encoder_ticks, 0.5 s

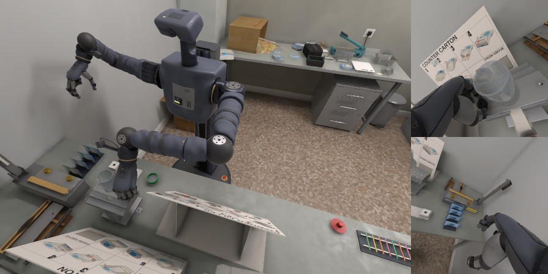R joints 118 104 -74 132 92 -97 37, 329 -419 312, 0 0 -100, 98 -17 0, 68, tips 15 5 124, 24 88 125, 6 88 125, -10 40 66, -22 39 60. L joints 93 19 -92 95 56 -94 97, 584 41 153, 0 0 -100, -93 -36 0, 11, tips 15 -28 124, 15 -65 126, 6 -43 74, -10 -40 66, -21 -39 59. Torso joints 661. Base. Camera 752 461 811, -62 -33 -72, -48 88 0
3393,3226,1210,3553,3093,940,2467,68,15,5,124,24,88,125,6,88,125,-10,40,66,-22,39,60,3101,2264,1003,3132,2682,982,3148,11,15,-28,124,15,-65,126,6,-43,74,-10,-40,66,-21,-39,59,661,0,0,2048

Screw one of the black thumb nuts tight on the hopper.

3391,3228,1208,3556,3090,943,2469,69,15,5,124,24,89,125,6,88,125,-10,40,65,-21,39,60,3101,2322,997,3176,2680,1107,2989,0,17,-54,116,19,-41,117,6,-43,69,-10,-40,61,-21,-39,55,663,0,0,2048
